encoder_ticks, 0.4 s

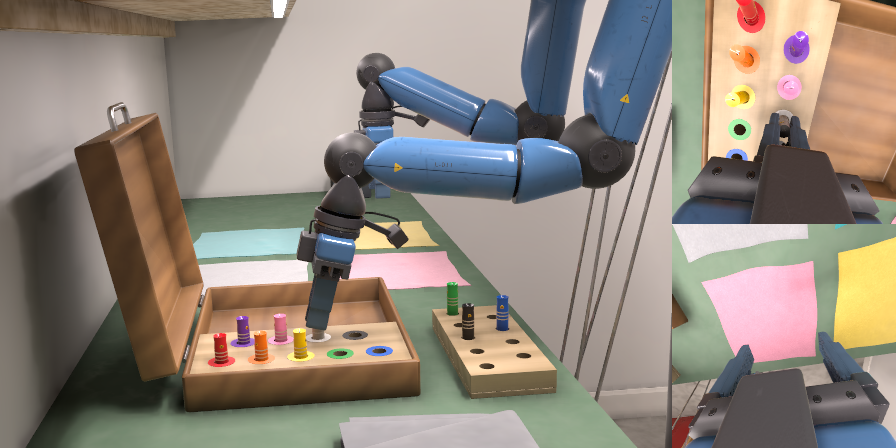R joints 21 0 115 0 -115 -22, 398 -340 161, 0 0 -100, 1 -100 0, 94. L joints -7 9 87 -2 -82 7, 549 165 75, 26 0 -97, 0 -100 0, 16. Torso joints 800. Base. Camera 583 1243 449, -6 -97 -22, -100 7 -4
2291,2050,3359,2047,738,1800,94,1968,2154,3038,2025,1120,2129,16,800,0,0,2048

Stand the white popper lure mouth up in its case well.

2291,2050,3359,2047,738,1800,94,1968,2154,3037,2025,1121,2130,36,800,0,0,2048
